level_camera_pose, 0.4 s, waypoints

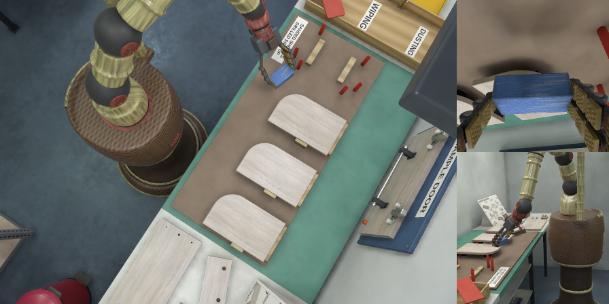R 186 1278 535, 41 76 -50, 78 0 63, 89. Base. Camera 1417, 0 98 18, 100 0 0
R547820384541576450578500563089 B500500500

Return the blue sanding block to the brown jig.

R539834393555577467552500585075
